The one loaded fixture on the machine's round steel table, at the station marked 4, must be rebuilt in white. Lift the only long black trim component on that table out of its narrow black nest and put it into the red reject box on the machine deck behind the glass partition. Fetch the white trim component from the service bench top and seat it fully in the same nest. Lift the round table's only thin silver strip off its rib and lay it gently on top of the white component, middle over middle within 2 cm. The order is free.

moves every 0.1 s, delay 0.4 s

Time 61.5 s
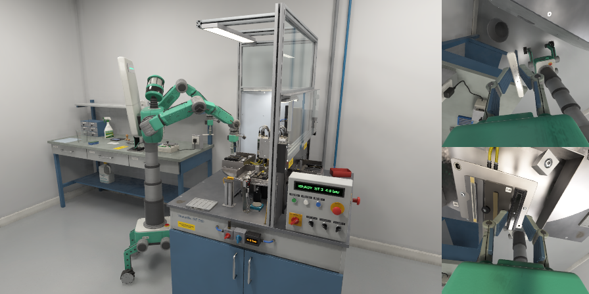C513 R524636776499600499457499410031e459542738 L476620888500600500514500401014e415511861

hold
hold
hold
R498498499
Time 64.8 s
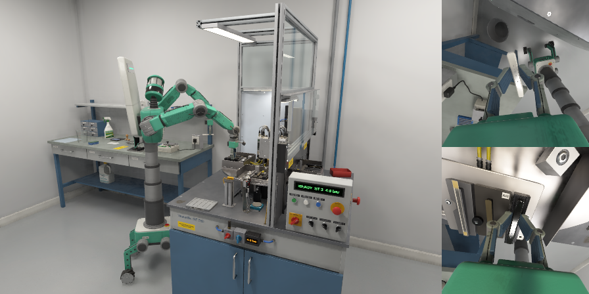C513 R524645776500600500456500410014e460546739 L476619888500600500514500401014e415511860

R485452498499501498500e485469493
R475451497498500497500e479462491
R467453496498500497500
R462456497498500496500
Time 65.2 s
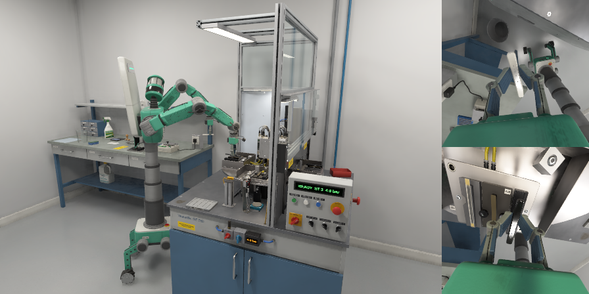C513 R524634776500600500456500410014e457537738 L476619888500600500514500401014e415510860

R461458496498500496500
R460460496497500496500
R461460496497501496500
R463463496497501497500
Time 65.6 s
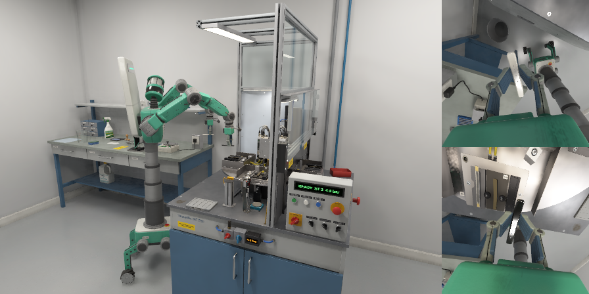C513 R513615775505600498456500410014e444518734 L476619888500600500514500401014e415511860

R467467497498501497500e469478494
R474474498499500498500
R481480498499500499500
R490489498
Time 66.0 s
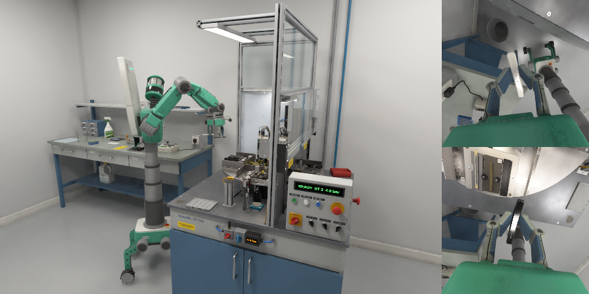C513 R498599773512599494455500411014e427502733 L476619888500600500514500401014e415511860

R496495499
R499499500500500500500
hold
B500500499
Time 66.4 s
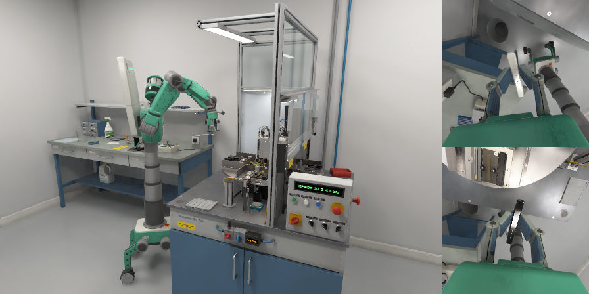C513 R488589772515599492455500411014e418497731 L476619888500600500514500401014e416511860

B501500493
B502500481
B504501467
B505501453
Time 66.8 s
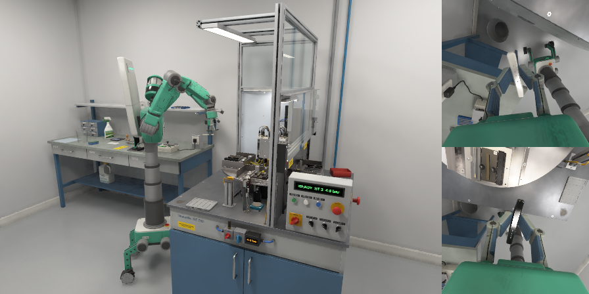C513 R488589772515599492455500411014e418497731 L476619888500600500514500401014e416511860

B506501442
B507501433
L498498498 B507501426
B508501422
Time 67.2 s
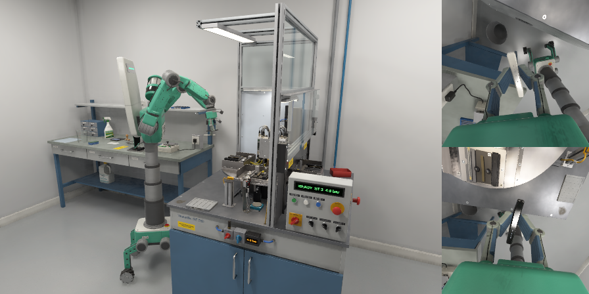C513 R487589765515598491449500414014e413497726 L482619881500600500508500400014e422511856

B508501422
B508502424
B507502428
B506501435
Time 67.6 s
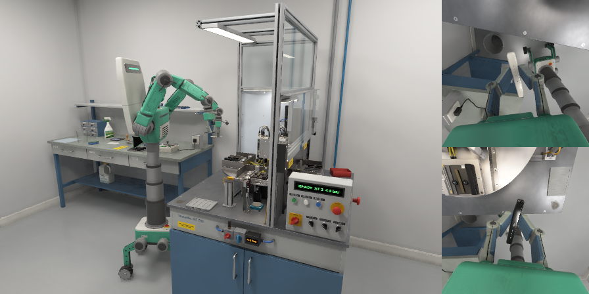C513 R480589741513599488433500426014e400497717 L499620856500600500488500401014e436511842

R498498501499500500500 B506501446
B504501459
B503501472
B501500486
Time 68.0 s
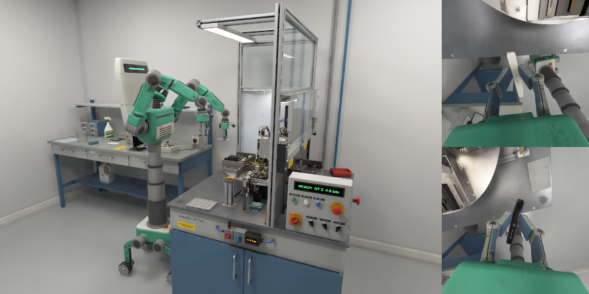C513 R469589717510599486419500442014e386497712 L511620825500600500467500406014e446511827

hold
hold
hold
hold
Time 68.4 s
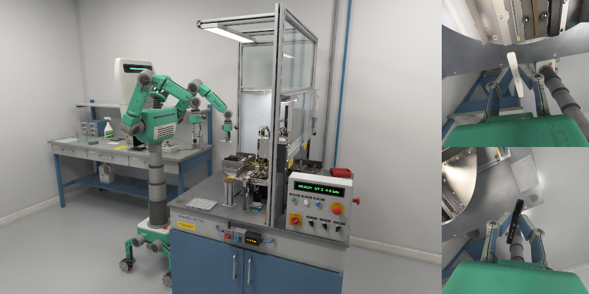C513 R460589706508598485413500451014e379497711 L515619809500600500457500410014e450511819

hold
hold
L501501493e506504500
L503503484e510507500
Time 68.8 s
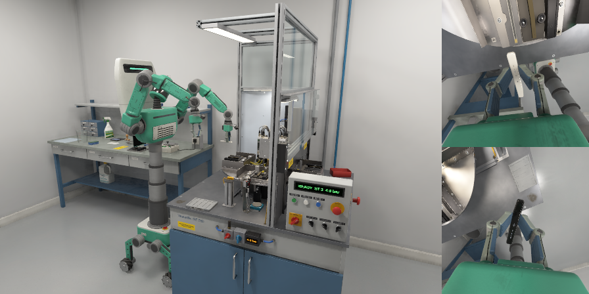C513 R460589706508598484413500451014e379497711 L515619809500600500457500410014e450511820

L506506475
L508509468e513517490
L510511461e516521488
L511512457e518525488
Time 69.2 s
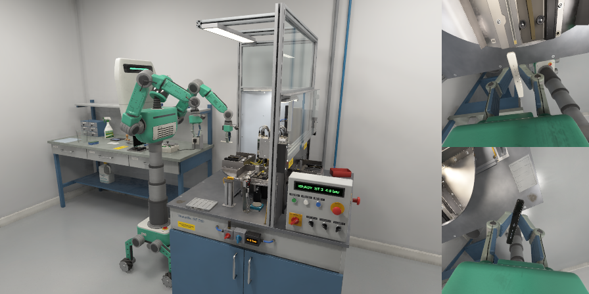C513 R460589706508598484413500451014e379497711 L516620806500600500457500410014e451512820

L512513456e518528487
L511515460e519529489
L508519468e519528492
L505523478499501499500e516526493
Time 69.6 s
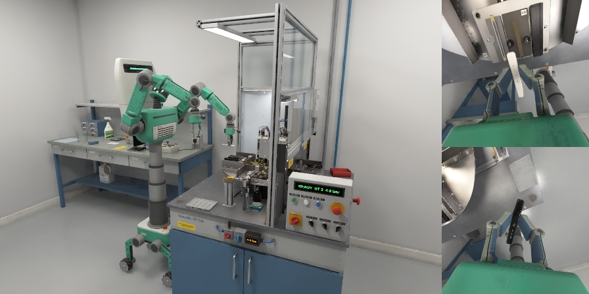C513 R460589706508598484413500451014e379497711 L520625791500600501457500410014e456519815

L503523489
L500521496
L499517500
L499512501
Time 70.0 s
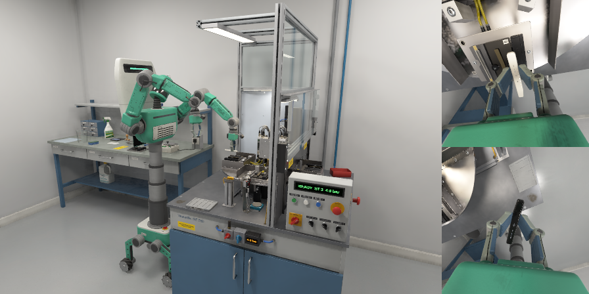C513 R460589706508598484413500451014e379497711 L524634777500600501457500410014e463530811

L499506502
hold
hold
hold
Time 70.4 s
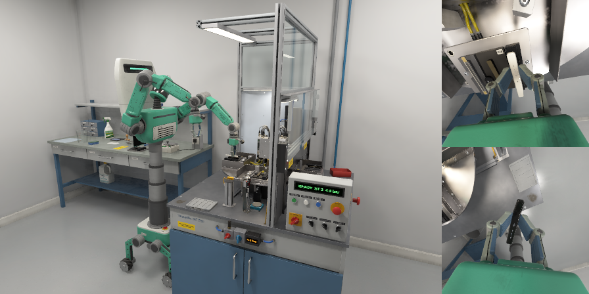C513 R460589706508598484413500451014e379497711 L524642776500600500456500410014e465535809

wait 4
L498501500
L498505500
L499507501
L499506501
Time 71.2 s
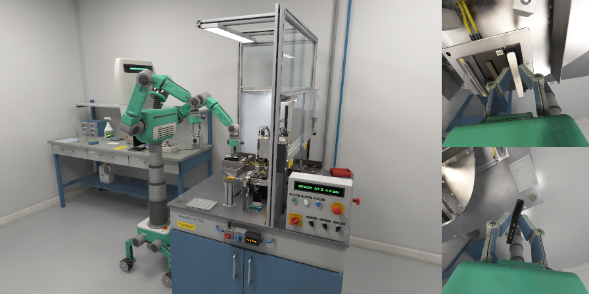C513 R460589706508598485413500451014e379497711 L524642776500600500456500410014e465535809

L499504501
L499502501
hold
L499501501
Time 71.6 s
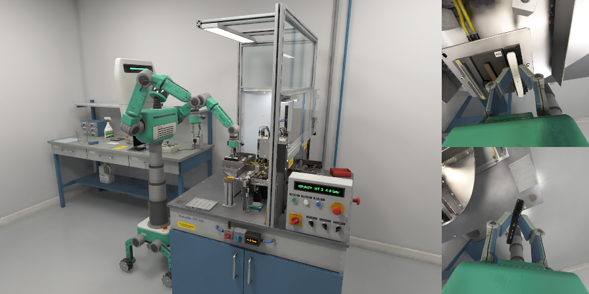C513 R460589706508598485413500451014e379497711 L524645776500600500456500410014e466537809

hold
hold
hold
hold
hold
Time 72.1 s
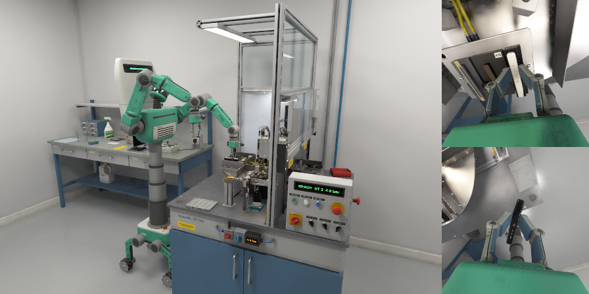C513 R460589706508598485413500451014e379497711 L524645776501600500456500410014e466537809

L499499501500500500500
hold
hold
hold
L499498501
hold
hold
hold
L499499501500500500510
L499499501500500500509
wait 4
L499496501
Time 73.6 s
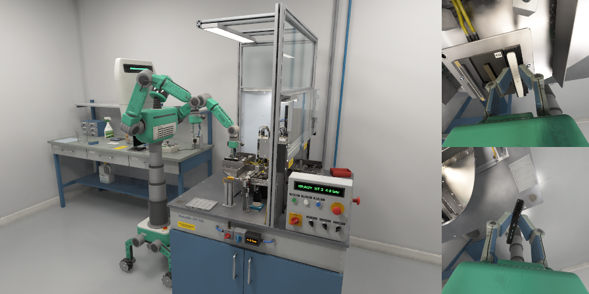C513 R460589706508598484413500451014e379497711 L524645776501600500456500410018e466537809

L499491500
L500485502500500501500
L507481508
L516480515
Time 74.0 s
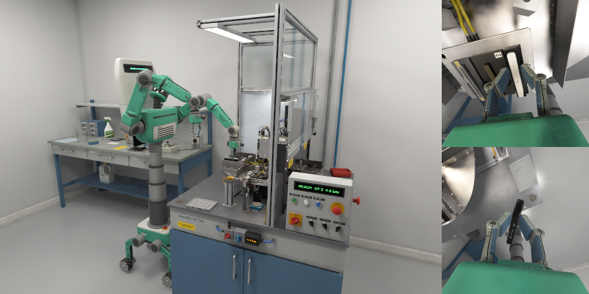C513 R460589706508598484413500451014e379497711 L524645776501600500456500410023e466537809

L525487522
L529494526
L529499527
L527500524
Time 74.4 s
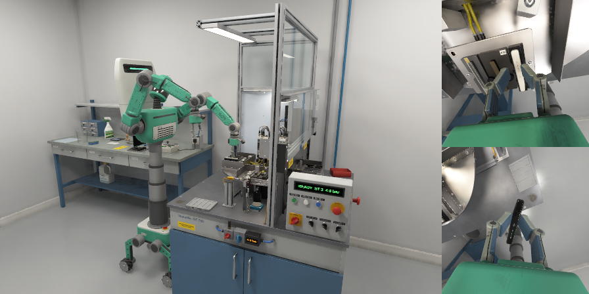C513 R460589706508598485413500451014e379497711 L528639778500600500456500410023e467534812

L521505520
L515511515
L507515508
L502515502
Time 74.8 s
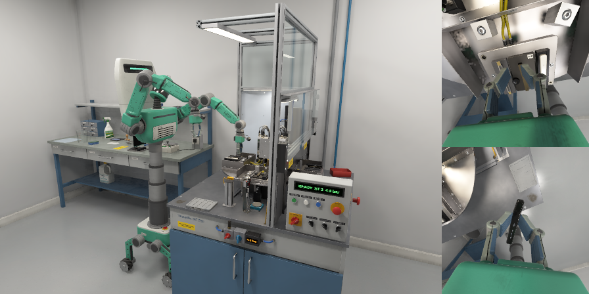C513 R461589706508598484413500451014e379497711 L540638788499600500456500410023e474538819

L499512500
L498508500
L498503500
hold
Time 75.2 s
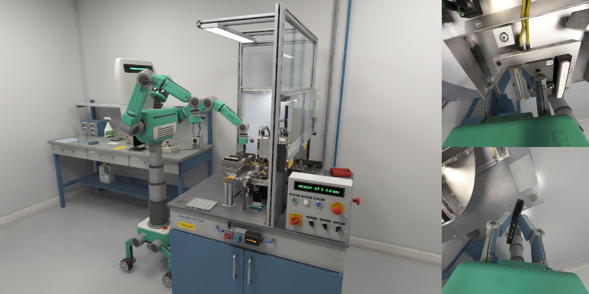C513 R461589706508598484413499451014e379497711 L545644792499600500456500410023e478544821

hold
hold
hold
hold
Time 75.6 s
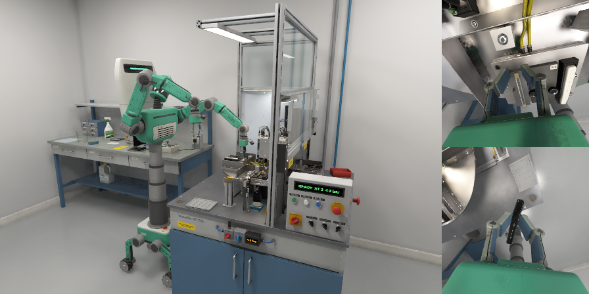C513 R460589706508598484413499451014e379497711 L544646792500600500456500410023e478545821

hold
hold
L499499500500500500485
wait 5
L498494500
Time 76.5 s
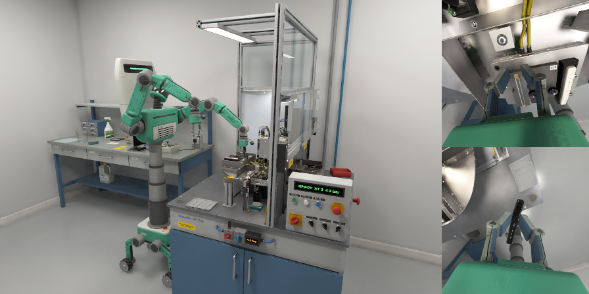C513 R460589706508598484413499451014e379497711 L545647792499600500456500410008e479545820

L497487501
L495480501
L493475502
L490473504
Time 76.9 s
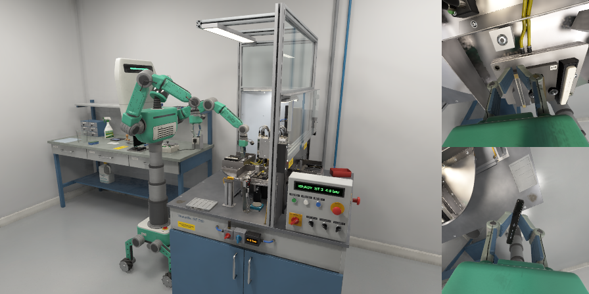C513 R461589706508598484413499451014e379497711 L545646792499600500456500410008e478545821

L488473506
L485475507
L482478508
L482478508
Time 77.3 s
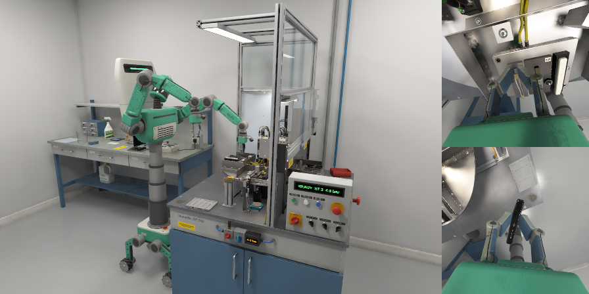C513 R460589706508598484413499451014e379497711 L542637793500600500456500410008e475537822

L484476507
L487477501
L489481492
L489487483
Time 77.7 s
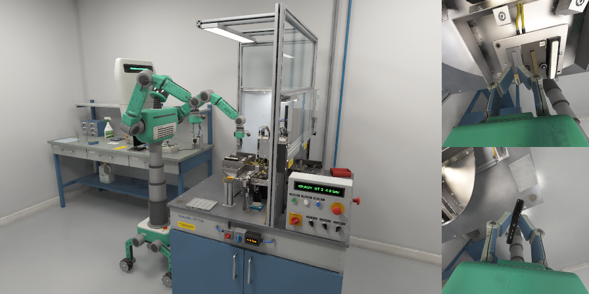C513 R460589706508598484413499451014e379497711 L536628796500600500456500410008e470527824

L489493477
L488497474
L488499474
L488499474
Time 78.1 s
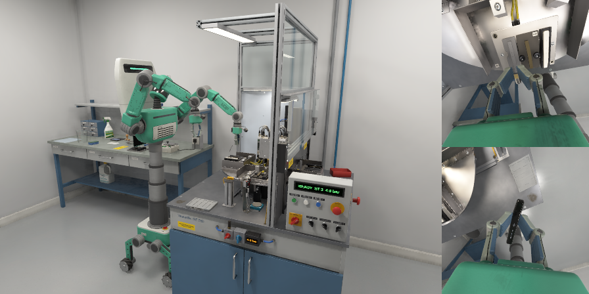C513 R460589706508598484413499451014e379497711 L532621794500600500456500410008e465522823

L488498474
L491503477
L496512483
L503518489
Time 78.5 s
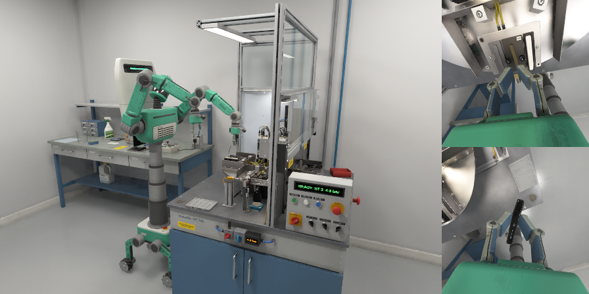C513 R460589706508598484413499451014e379497711 L527621783500600500456500410008e462523817

L511519492
L516518493
L516519493
L514519494
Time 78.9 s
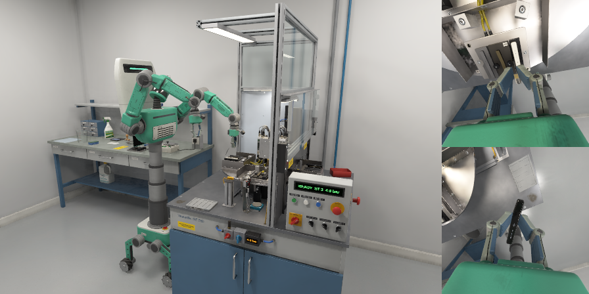C513 R460589706508598484413500451014e379497711 L526625775499600500456500410008e462528812

L510519496
L506518498
L504517499
L503514499
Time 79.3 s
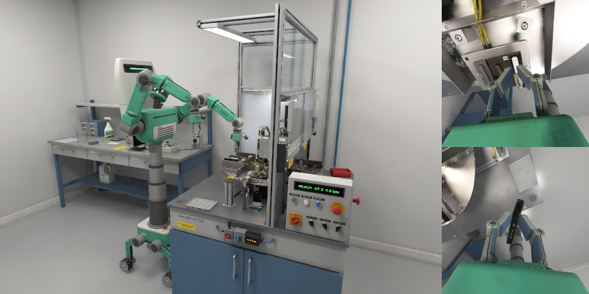C513 R460589706508598484413500451014e379497711 L532634772499600500456500410008e468538810

L501512500
L500508500
L500506500500500499500
L500503500
